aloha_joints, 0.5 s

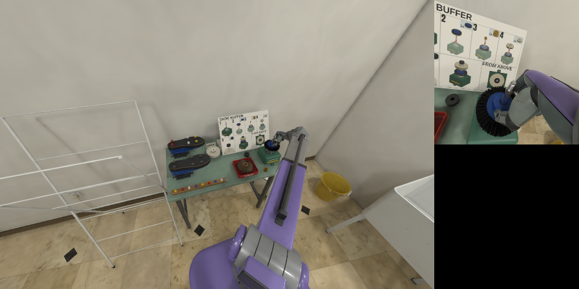R joints 50 86 184 35 -61 -28, 610 -482 163, 15 32 -94, 90 -43 0, 15, tips 19 20 122, 15 67 123, 7 33 70, -8 29 64, -17 31 56. Torso joints 697. Base. Camera 33 142 881, 67 -23 -70, -33 -95 0
[0.877, 1.495, 0.184, 0.612, -1.067, -0.496, 0.16, 0.019, 0.020, 0.122, 0.015, 0.067, 0.123, 0.007, 0.033, 0.070, -0.008, 0.029, 0.064, -0.017, 0.031, 0.056, 0.697, 0.000, 0.000, 0.000]

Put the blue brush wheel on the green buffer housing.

[0.877, 1.465, 0.186, 0.620, -1.041, -0.516, 0.00, 0.020, 0.047, 0.113, 0.020, 0.039, 0.113, 0.007, 0.033, 0.070, -0.008, 0.029, 0.062, -0.017, 0.031, 0.058, 0.697, 0.000, 0.000, 0.000]
